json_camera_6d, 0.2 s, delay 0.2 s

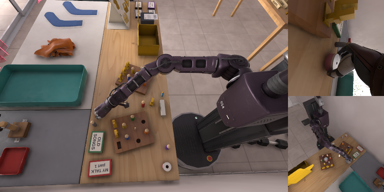R -255 94 795, -57 10 82, -49 75 -44, 34, tips 13 8 105, 12 72 105, 5 37 57, -8 34 51, -17 33 46. Camera 775, 4 -47 -88
{"arm": {"position": [-0.255, 0.094, 0.795], "rotation": [0.661, 0.648, 0.379, -0.490, 0.755, -0.436], "gripper": 0.034, "thumb": [0.013, 0.008, 0.105], "index": [0.012, 0.072, 0.105], "middle": [0.005, 0.037, 0.057], "ring": [-0.008, 0.034, 0.051], "little": [-0.017, 0.033, 0.046]}}

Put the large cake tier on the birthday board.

{"arm": {"position": [-0.209, 0.089, 0.735], "rotation": [0.660, 0.648, 0.380, -0.490, 0.755, -0.436], "gripper": 0.019, "thumb": [0.013, 0.022, 0.104], "index": [0.013, 0.057, 0.104], "middle": [0.005, 0.037, 0.054], "ring": [-0.008, 0.034, 0.049], "little": [-0.017, 0.033, 0.044]}}
